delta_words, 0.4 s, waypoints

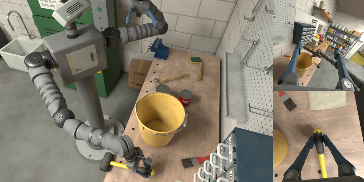R 63 979 310, 45 88 -14, -29 -1 -96, 31. L 33 427 822, 9 7 -99, -98 -18 -10, 124. Camera 1045, 1 75 66, 100 -1 0

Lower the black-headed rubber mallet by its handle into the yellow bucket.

R left 108 up 129 away 33 tipaway 2 ccw 1 tipleft 5 close 2 L right 0 tipaway 0
